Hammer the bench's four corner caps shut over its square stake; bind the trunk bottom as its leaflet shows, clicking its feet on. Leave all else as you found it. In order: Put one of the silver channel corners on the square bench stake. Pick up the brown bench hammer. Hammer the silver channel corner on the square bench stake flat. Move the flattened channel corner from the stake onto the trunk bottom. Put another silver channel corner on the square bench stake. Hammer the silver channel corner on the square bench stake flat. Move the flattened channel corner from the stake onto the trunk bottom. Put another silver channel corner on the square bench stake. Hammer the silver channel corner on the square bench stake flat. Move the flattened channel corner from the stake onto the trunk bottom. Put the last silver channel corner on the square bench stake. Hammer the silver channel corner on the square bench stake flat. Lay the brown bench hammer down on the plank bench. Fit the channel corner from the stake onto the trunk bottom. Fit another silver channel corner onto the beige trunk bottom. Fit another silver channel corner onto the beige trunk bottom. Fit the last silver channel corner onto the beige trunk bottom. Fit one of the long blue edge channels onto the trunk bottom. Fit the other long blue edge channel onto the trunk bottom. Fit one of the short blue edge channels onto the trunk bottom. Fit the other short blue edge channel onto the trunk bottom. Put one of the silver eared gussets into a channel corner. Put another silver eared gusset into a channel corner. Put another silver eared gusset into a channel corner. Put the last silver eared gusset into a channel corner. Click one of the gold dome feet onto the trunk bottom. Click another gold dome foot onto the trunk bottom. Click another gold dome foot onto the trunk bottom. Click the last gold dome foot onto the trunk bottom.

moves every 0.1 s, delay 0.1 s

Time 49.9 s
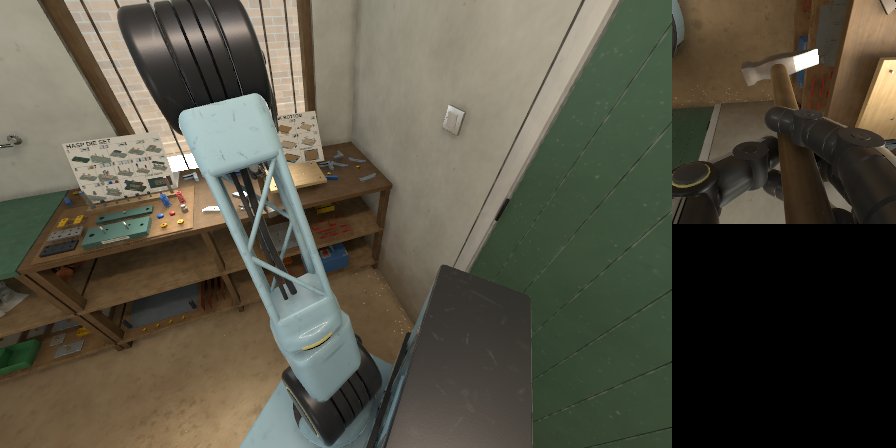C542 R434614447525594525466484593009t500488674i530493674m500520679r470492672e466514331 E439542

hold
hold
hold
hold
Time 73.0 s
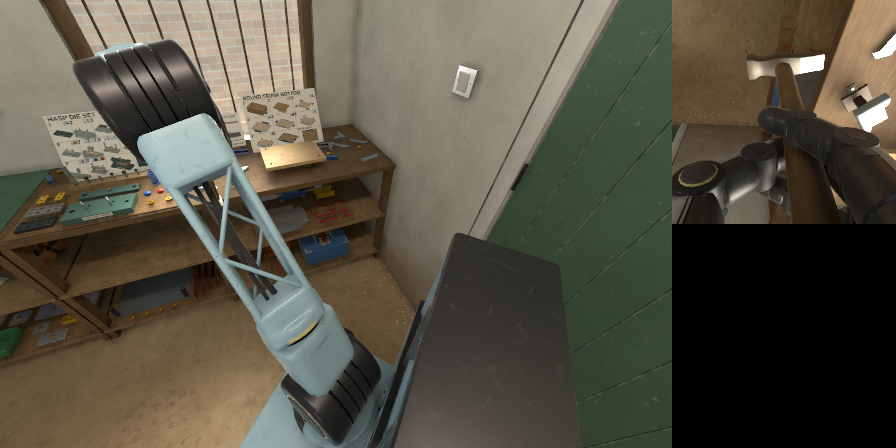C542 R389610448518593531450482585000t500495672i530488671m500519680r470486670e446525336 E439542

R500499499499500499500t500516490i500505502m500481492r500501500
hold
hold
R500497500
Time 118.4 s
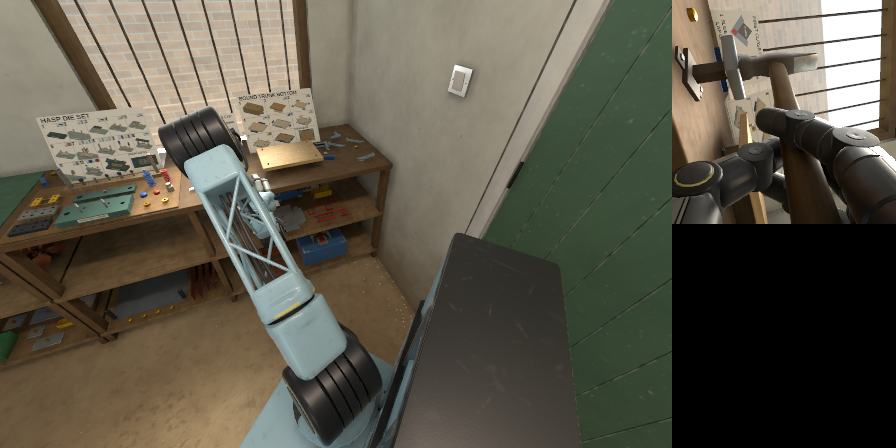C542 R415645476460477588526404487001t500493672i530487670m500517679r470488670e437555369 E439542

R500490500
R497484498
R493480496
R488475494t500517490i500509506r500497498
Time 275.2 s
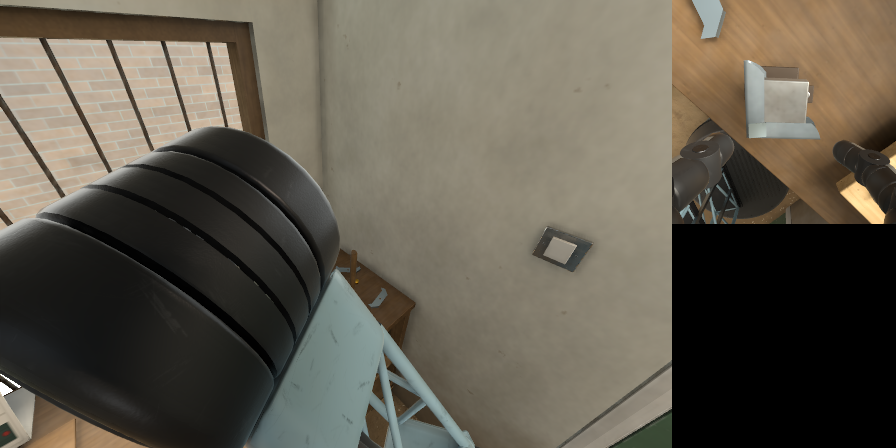C533 R422680314499600501506499600087t500444676i530625657m500554678r470624657e485521275 E488533

Rt500495502i500496504m500505501r500496503
Rt500488503i500486511m500516502r500488509
Rt500473503i500476517m500522502r500479515
Rt500469499i500476515m500529499r500473516
Rt500479498i500479511m500521498r500477512
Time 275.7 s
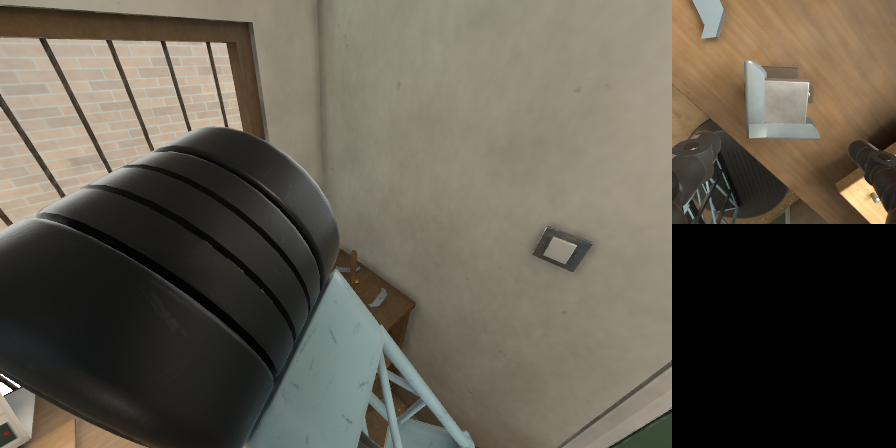C533 R422680314499600501506499600135t500420679i530604672m500578681r470604672e485521275 E488533

Rt500489497i500487506m500513498r500486506
Rt500494498
hold
R501499500t500499499i500498500m500498499r500498500
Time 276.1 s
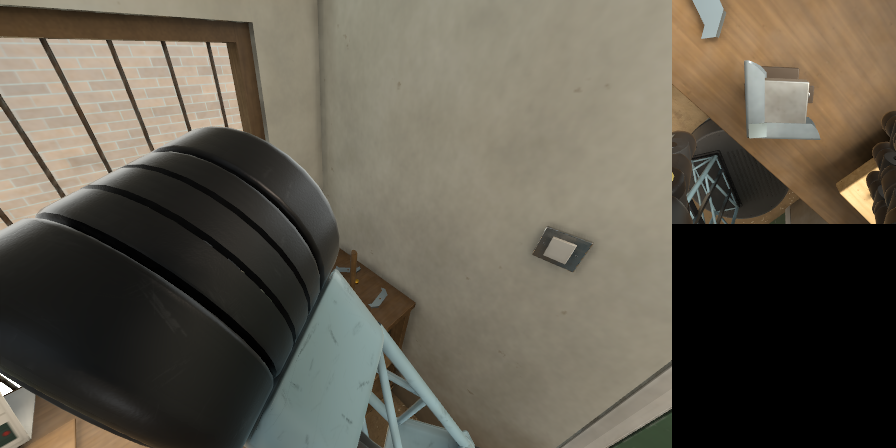C533 R422680314499600501506499600152t500408677i530591678m500591678r470591678e485521275 E488533

R501489500t500505499i500494500m500495499r500494500
R500475500t500508500i500492500m500492500r500492500
R500458500t500510500i500490500m500491500r500490500
R500447501t500510500i500490500m500490500r500490500
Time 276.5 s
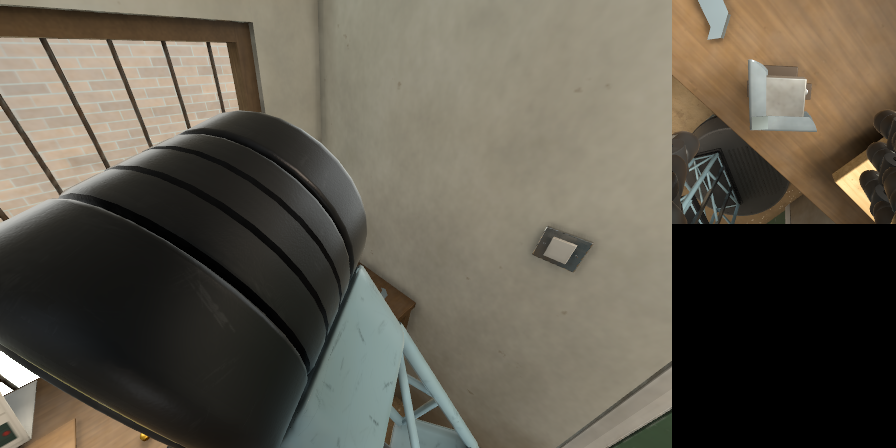C533 R423671314499600501506499600143t500416676i530582678m500582678r470581678e492518273 E488533

R501440502t500509500i500490500m500490500r500490500
R501437502t500507500i500490500m500490500r500490500
R502435503t500506500i500490500m500490500r500490500
R503435504t500506499i500489500m500489500r500489500
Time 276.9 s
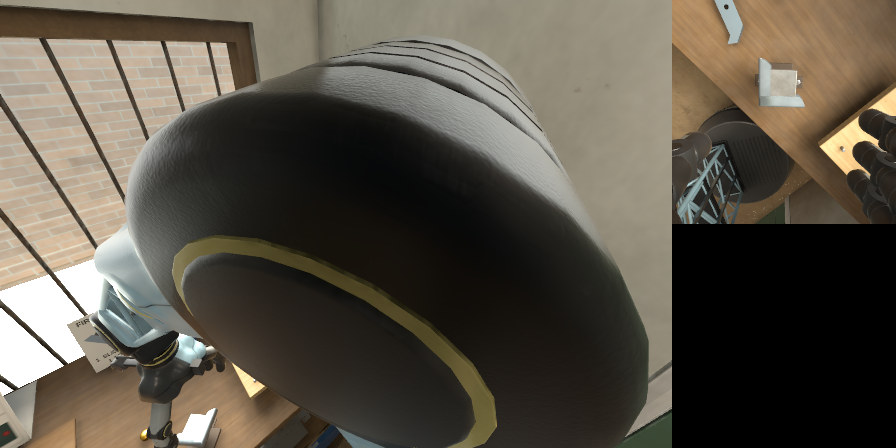C533 R423646315498600501506499600121t500425677i530569678m500569678r470568678e510511273 E488533

R504435505t500507499i500489500m500489500r500489500
R504436506500499499500t500508499i500489500m500489500r500489500
R506436508t500509500i500489500m500489500r500489500
R508437510499498499500t500509500i500489500m500489500r500488500
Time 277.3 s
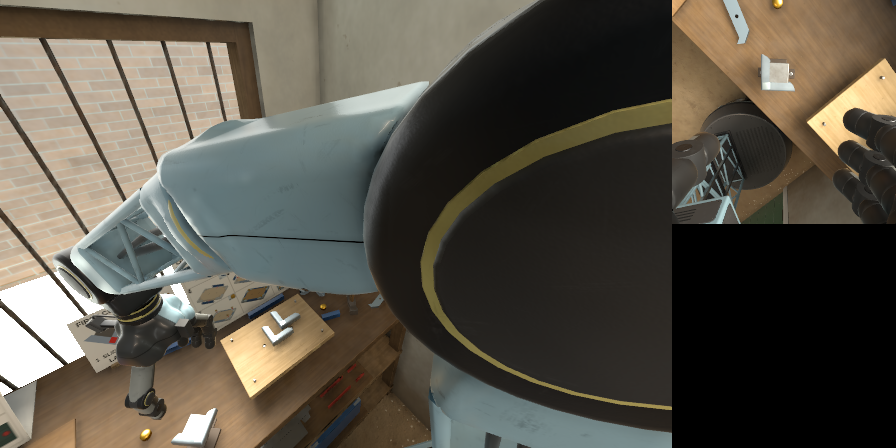C533 R425619317498600502505499600099t500434676i530555678m500555678r470555678e525507273 E488533

R511438514499498499500t500510500i500489500m500488500r500488500
R514440518500497499500t500510500i500489500m500488500r500488500
R522449526500497499500t500510500i500489500m500490500r500495500
R529460535499497499500t500510500i500495500m500495500r500495500
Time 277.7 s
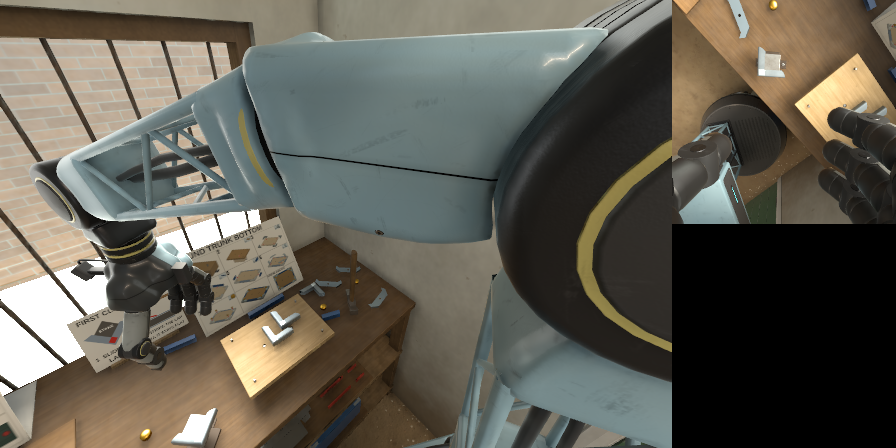C533 R431595324498600501502499600074t500444676i530542678m500542678r470542678e535506275 E488533

R536477544499498499500t500510500i500496500m500496500r500496500
R540490547500497499500t500511500
R542498549500497499500t500501500r500499500
R542500550500497499500t500503499i500497499m500497499r500497499
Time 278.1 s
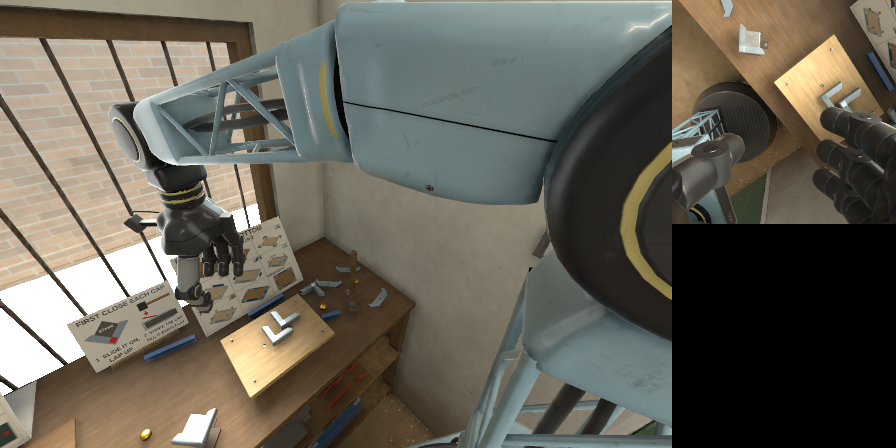C533 R445589340499600500498500600061t500454676i530539679m500538678r470539678e540506275 E488533

R542500550500497499500t500502500i500499500m500500499r500499500
R542500549500497499500t500505500
R542500549501497499500t500505500i500501500m500501500
R541501549501497499500t500502500i500499500m500499501r500499500
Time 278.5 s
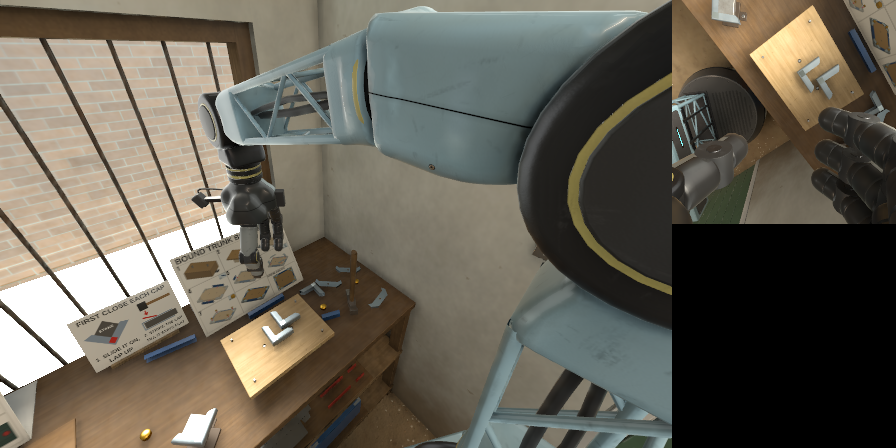C533 R462589361499600499494501600058t500457676i530538678m500538678r470538678e540506277 E488533

R541500549501497500500t500501500i500501500m500500501r500501500
R542499549500498500500t500501500e481502509
R543500549500498499500i500501500r500501500
R542500550501497499500
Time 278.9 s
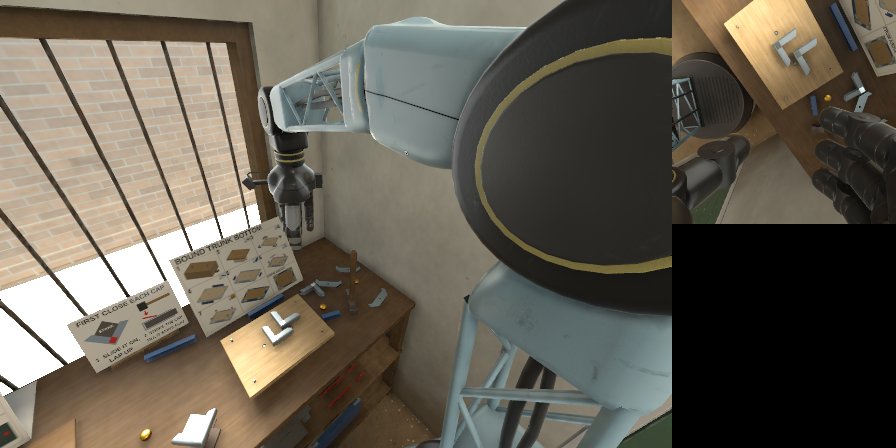C533 R480589384499600499489501599056t500459676i530538678m500538678r470538678e532507282 E488533

R543500551501497499500t500501500
R543500549
R542500549501498499500
R541501549501498500500
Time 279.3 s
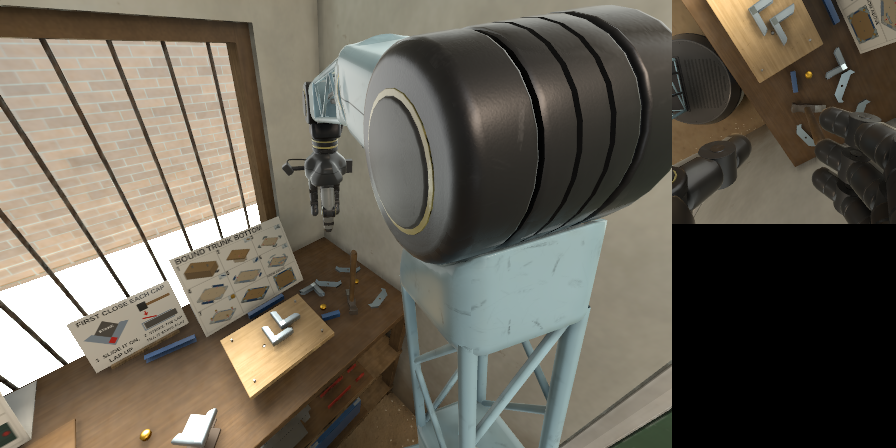C533 R496589403500600499486501599055t500459676i530538678m500538678r470538678e523509289 E488533

R539502546501498500500e476514537
R535504541
R523510528501499499500
R513515514
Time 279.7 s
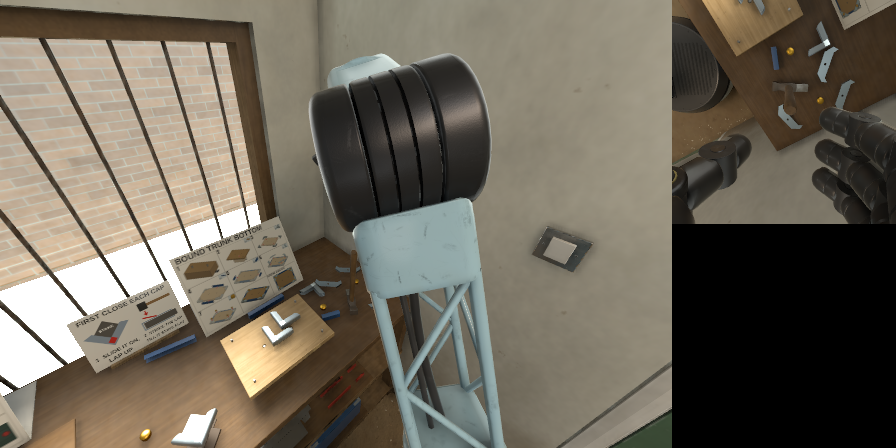C533 R512591422500600499483501599055t500459676i530538678m500538678r470538678e512516306 E488533

R505511504
R501505501
R500501500
R500500499500500500500
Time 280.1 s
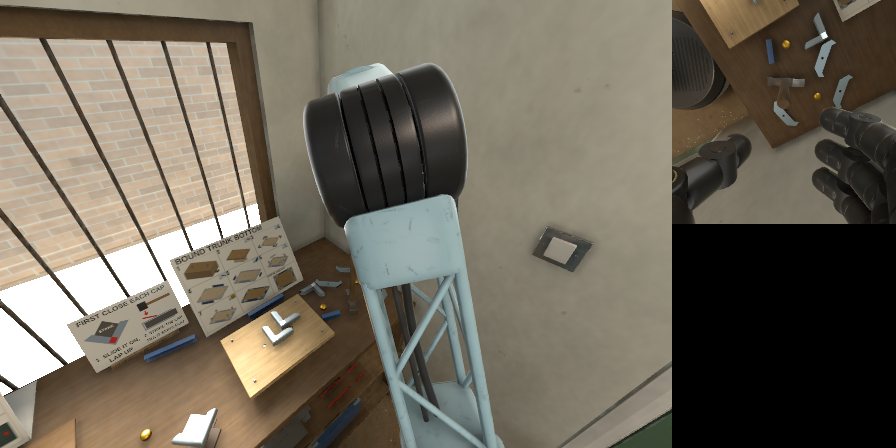C533 R513594423500600500483500599055t500459676i530538678m500538678r470538678e512517308 E488533

hold
R500502500
R500505500e499506500
R500506500e499507500
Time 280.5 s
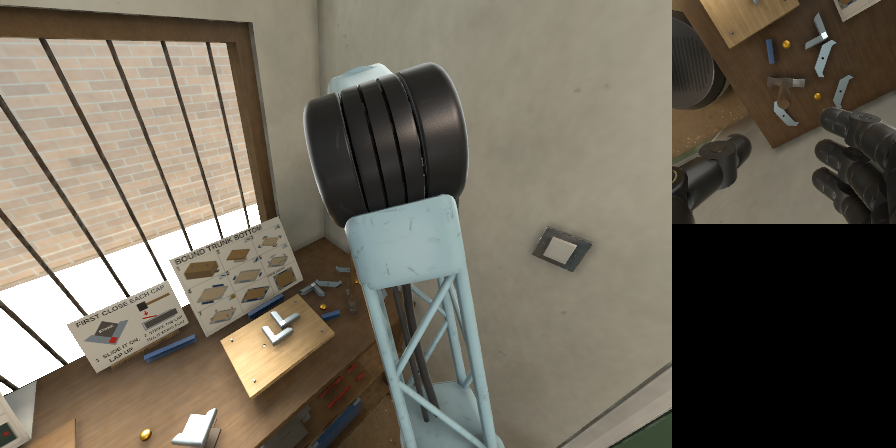C533 R513595423500600500483500599055t500459676i530538678m500538678r470538678e512516308 E488533

hold
hold
hold
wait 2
Re505499500
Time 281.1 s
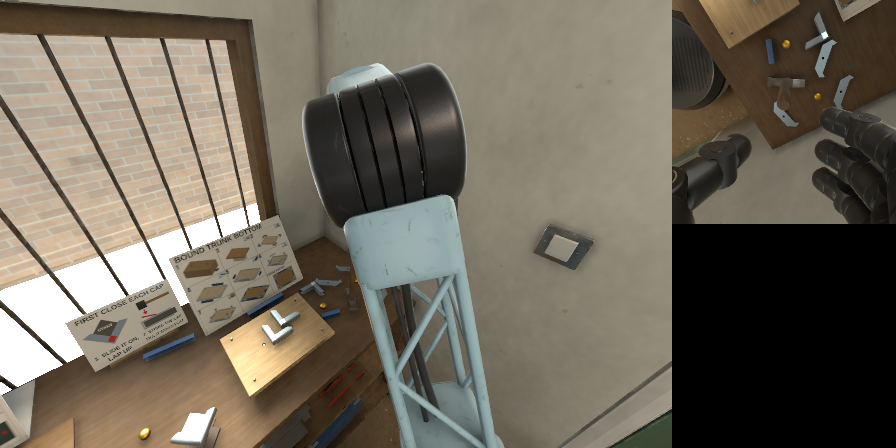C533 R513594423500600500483500599055t500459676i530538678m500538678r470538678e512517308 E488533

Re510498500
Re512497501
Re512497500
hold
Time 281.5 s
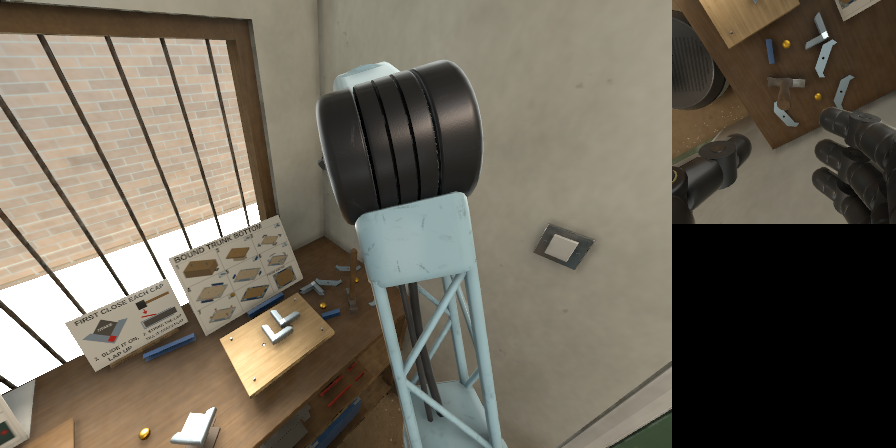C533 R513594423500600500483500599055t500459676i530538678m500538678r470538678e516515308 E488533

hold
hold
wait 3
R500501500
R500502501e505499502
